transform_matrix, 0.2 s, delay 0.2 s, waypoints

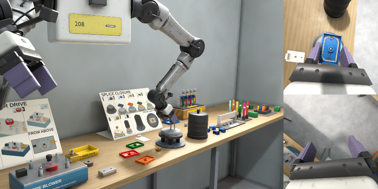R 545 -285 438, 34 46 -82, 88 -46 10, 94. L -107 494 145, -12 62 -77, 98 19 0, 56. Base. Camera 1092 -363 502, -86 48 -15, 49 87 1
right matrix: 0.329 0.882 0.338 0.545 0.757 -0.461 0.464 -0.285 0.565 0.103 -0.819 0.438; gripper: 0.094
left matrix: -0.144 0.982 -0.121 -0.107 0.761 0.188 0.621 0.494 0.633 -0.003 -0.774 0.145; gripper: 0.056
base: 0.000 0.000 0.000

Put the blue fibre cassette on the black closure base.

left matrix: -0.144 0.982 -0.121 -0.107 0.761 0.188 0.621 0.494 0.632 -0.003 -0.775 0.139; gripper: 0.050
base: 0.000 0.000 0.001
